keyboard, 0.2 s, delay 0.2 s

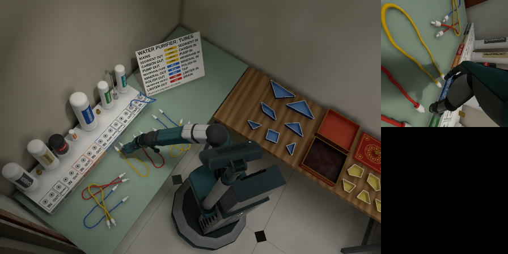R -163 1518 645, -18 79 58, -83 20 -53, 49, tips 15 3 125, 15 90 125, 6 44 74. Base. Camera 1580, 10 89 45, 99 -11 0

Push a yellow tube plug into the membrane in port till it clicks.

> f7 w1 k1
